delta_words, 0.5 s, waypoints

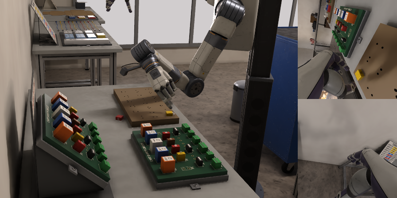R -144 227 1930, 0 100 0, -99 0 17, 96, tips 15 -12 123, 21 106 124, 4 106 125, -13 107 122, -28 104 102. L 91 487 1285, 52 85 6, -13 1 99, 20, tips 15 -23 124, 15 -71 125, 7 -44 74, -10 -40 66, -21 -39 59. Base. Camera 554, 1 35 94, 100 -4 0

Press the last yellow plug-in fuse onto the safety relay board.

R right 0 tipaway 0 L left 2 down 14 tipaway 3 cw 2 tipright 13 open 1t500500500i500500500m499501500l500500500 B500500500
